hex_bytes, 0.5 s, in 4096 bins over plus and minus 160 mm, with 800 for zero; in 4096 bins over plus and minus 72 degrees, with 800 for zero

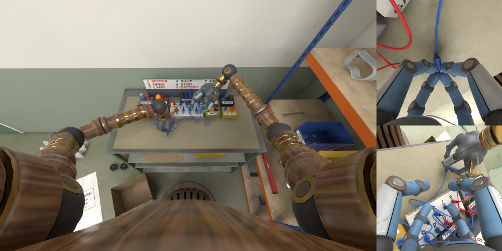R 53 704 538, -62 71 -33, -47 0 88, 58, tips 0 -39 179, 38 0 179, 0 39 179, -39 0 179. L -152 864 450, 2 100 0, 100 -2 4, 7, tips 0 17 177, 17 -4 177, 1 -10 173, -11 2 173. Base. Head 0 60. Camera 920, 0 87 50, 100 0 0

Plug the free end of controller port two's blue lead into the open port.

80D7FE806800800800B43800800800800800800800800800800800800934BB642251F9D2980FFF8008008007FE812801800800800800800800800800800800800
